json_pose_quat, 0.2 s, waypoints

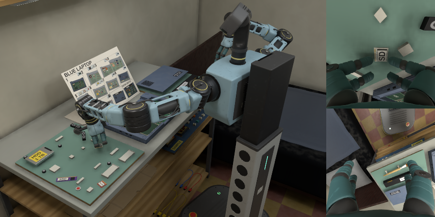R 300 -291 1043, 0 0 -100, 20 98 0, 112, tips 19 -66 131, 19 66 131, -19 66 131, -19 -66 131. L 386 502 841, -10 -18 -98, 88 -47 0, 26, tips 19 21 109, 19 -21 109, -19 -21 109, -19 21 109. Base. Camera -622 1084 1740, 61 -59 -53, -69 -72 0
{"right": {"position": [0.300, -0.291, 1.043], "rotation": [0.000, 0.099, 0.995, 0.000], "gripper": 0.112, "thumb": [0.019, -0.066, 0.131], "index": [0.019, 0.066, 0.131], "middle": [-0.019, 0.066, 0.131], "ring": [-0.019, -0.066, 0.131]}, "left": {"position": [0.386, 0.502, 0.841], "rotation": [0.052, 0.852, 0.512, -0.091], "gripper": 0.026, "thumb": [0.019, 0.021, 0.109], "index": [0.019, -0.021, 0.109], "middle": [-0.019, -0.021, 0.109], "ring": [-0.019, 0.021, 0.109]}, "base": [0.000, 0.000, 0.000]}

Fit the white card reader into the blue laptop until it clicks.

{"left": {"position": [0.386, 0.501, 0.829], "rotation": [0.050, 0.852, 0.513, -0.091], "thumb": [0.019, 0.021, 0.108]}}
